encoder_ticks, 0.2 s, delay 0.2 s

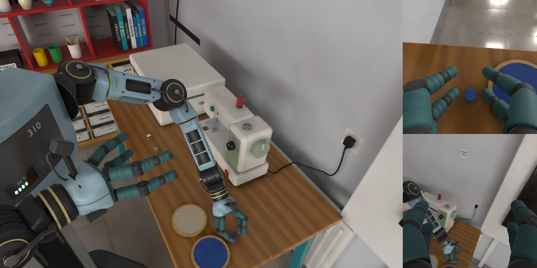R joints 35 23 -20 143 60 -64 81, 391 18 589, 43 90 -7, 87 -39 29, 112, tips 19 -66 131, 19 66 131, -19 66 131, -19 -66 131. L joints 62 44 -118 69 -132 -9 -59, 554 223 45, 55 -48 -68, -65 -76 0, 33, tips 19 25 131, 19 -25 131, -19 -25 131, -19 25 131. Torso joints 815. Camera 588 -260 937, -23 70 -67, 95 32 0
2441,2312,1819,3676,2734,1318,2971,112,19,-66,131,19,66,131,-19,66,131,-19,-66,131,2759,2549,707,2837,543,1945,1374,33,19,25,131,19,-25,131,-19,-25,131,-19,25,131,815

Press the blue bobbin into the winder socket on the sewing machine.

2441,2312,1819,3676,2734,1318,2971,112,19,-66,131,19,66,131,-19,66,131,-19,-66,131,2744,2536,709,2813,545,1935,1373,20,19,18,131,19,-17,131,-19,-17,131,-19,18,131,815
